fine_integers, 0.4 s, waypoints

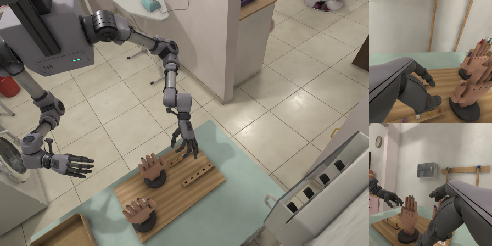R 436 -10 227, -2 79 -61, 67 46 58, 96, tips 15 -12 123, 26 105 124, 5 106 125, -16 106 122, -40 102 103. L 441 371 139, 25 -63 -74, -93 -36 0, 42, tips 21 -28 124, 22 -65 125, 5 -104 125, -20 -144 97, -44 -122 85. Base. Camera 1010 366 1082, -59 7 -80, 26 96 -11
43562,-1046,22720,-9099,-23875,-11605,9600,1501,-1205,12306,2592,10543,12443,500,10634,12532,-1610,10619,12174,-3972,10202,10318,44084,37092,13903,21491,-14712,8322,4150,2076,-2803,12418,2207,-6502,12515,500,-10404,12517,-2006,-14425,9749,-4426,-12195,8522,0,0,0

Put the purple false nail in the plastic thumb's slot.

43547,-1076,22707,-9104,-23877,-11597,9600,1499,-1201,12307,2591,10539,12445,500,10631,12533,-1610,10615,12175,-3972,10200,10320,41583,43730,5519,21447,-14808,8180,4196,2045,-2740,12442,2236,-6517,12521,500,-10407,12512,-1985,-14439,9735,-4458,-12238,8503,-3,2,0
